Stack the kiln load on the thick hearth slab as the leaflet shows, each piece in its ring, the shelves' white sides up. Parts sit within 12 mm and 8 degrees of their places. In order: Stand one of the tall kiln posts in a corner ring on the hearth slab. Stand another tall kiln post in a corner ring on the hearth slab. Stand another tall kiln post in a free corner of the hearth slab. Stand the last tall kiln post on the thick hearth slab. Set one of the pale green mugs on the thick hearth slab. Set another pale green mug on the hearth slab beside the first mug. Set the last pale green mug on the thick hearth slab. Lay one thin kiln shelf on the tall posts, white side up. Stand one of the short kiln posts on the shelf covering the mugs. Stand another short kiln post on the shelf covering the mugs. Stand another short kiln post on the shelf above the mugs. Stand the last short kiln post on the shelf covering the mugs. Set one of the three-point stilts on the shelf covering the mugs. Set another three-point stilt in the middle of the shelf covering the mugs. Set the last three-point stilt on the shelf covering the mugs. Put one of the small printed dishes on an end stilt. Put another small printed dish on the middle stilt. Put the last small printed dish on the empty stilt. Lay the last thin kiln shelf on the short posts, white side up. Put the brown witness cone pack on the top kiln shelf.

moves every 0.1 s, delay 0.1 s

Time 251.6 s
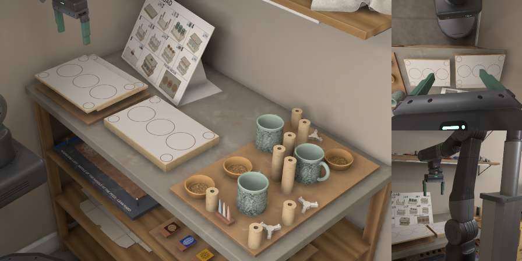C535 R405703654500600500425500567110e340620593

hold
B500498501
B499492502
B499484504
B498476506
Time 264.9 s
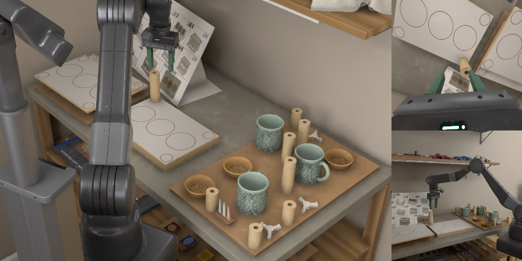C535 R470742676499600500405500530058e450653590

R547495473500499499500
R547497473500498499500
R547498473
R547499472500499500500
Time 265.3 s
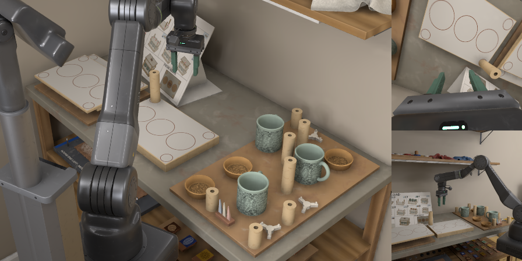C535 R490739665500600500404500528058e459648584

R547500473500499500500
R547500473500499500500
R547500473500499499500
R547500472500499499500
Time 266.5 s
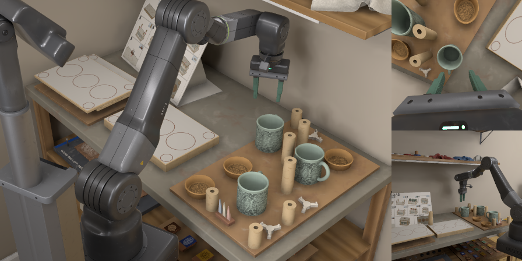C535 R552741631499600500403499523058e489649571

R545506474
R541506476500499500500
R531508482
R519509488500499499500
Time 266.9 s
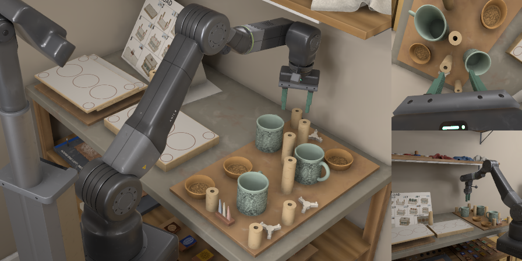C535 R572744620499600500402499521058e501654569

R508506494
hold
hold
hold
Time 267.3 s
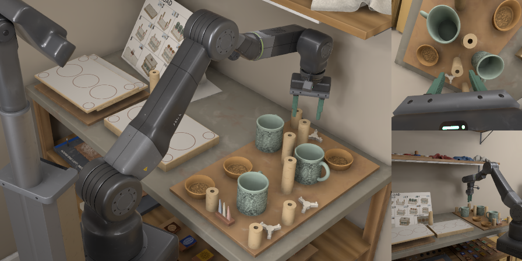C535 R578747617500600500402500520058e505657568

hold
hold
R497499501
hold
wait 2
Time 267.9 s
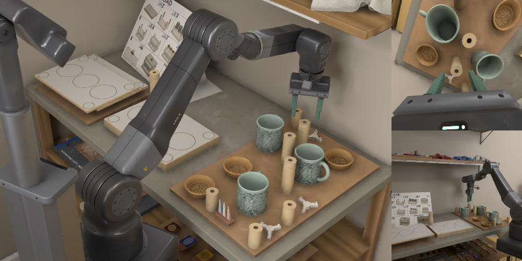C535 R577747617500600500402500521058e504657569

R498508500
R498519500499501500500
R498528500
R499530500500500500500
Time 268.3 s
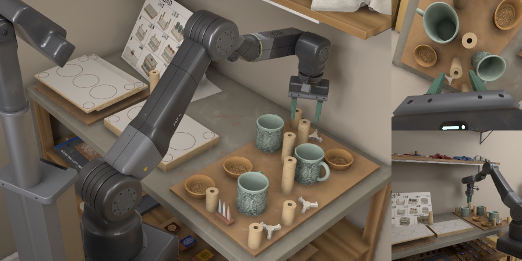C535 R577751617500600500402500521058e505658570

R498524499
R498515499
R499507500
hold
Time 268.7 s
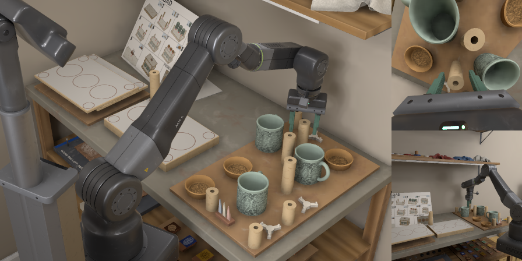C535 R577761617500600500402500521058e507662572

hold
R499498499500500500460
R499498499500500500460
R499499500500500500460
R498499500
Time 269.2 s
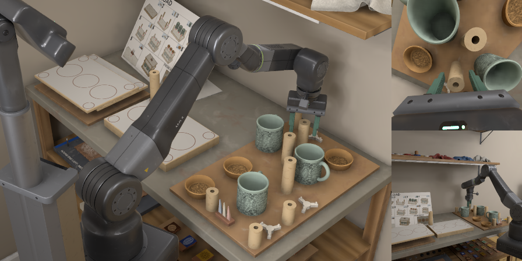C535 R577762617500600499402500521048e507662572

R498499500500500500463
hold
R499497499
R499488499
R499475500
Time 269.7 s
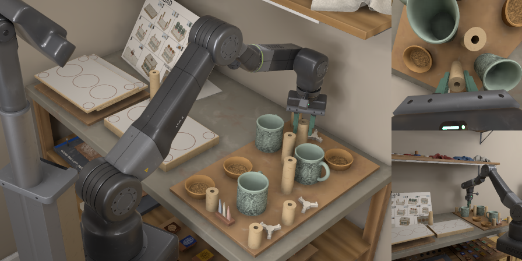C535 R577762617500600499402500521033e507662572

R498461500
R496452500
R488451502
R478456505
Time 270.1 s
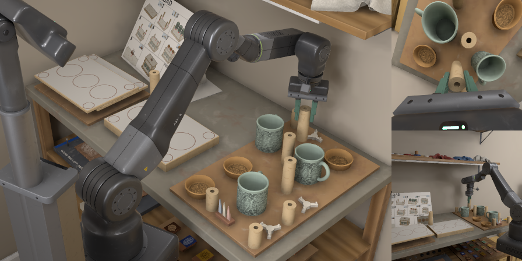C535 R577747617500600500402500521033e504657569

R465469508
R455482510500499500500
R450492511500498500500
R448498511500498500500
